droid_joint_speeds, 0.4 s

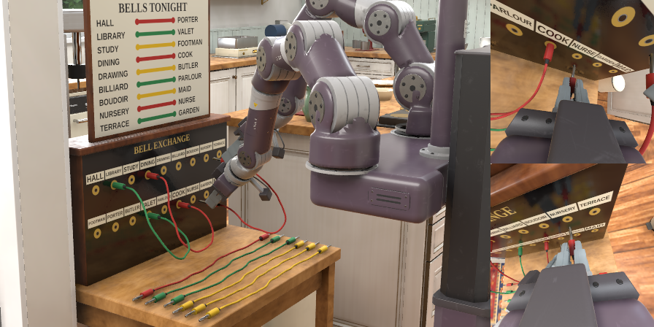R joints 2 33 26 106 -14 -32 16, 567 -179 226, 72 10 -69, 0 -99 -14, 13. L joints -35 52 39 65 30 -25 11, 568 -111 127, 70 -24 -67, 1 -94 34, 12. Torso joints 825. Base. Camera -532 1380 646, 55 -81 -22, -83 -56 1

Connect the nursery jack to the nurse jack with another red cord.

[0.00, 0.04, -0.04, -0.07, -0.05, 0.09, 0.03, 1.00, 0.03, 0.04, -0.04, -0.05, -0.03, 0.06, -0.02, 1.00, 0.000, 0.000, 0.000, 0.000]
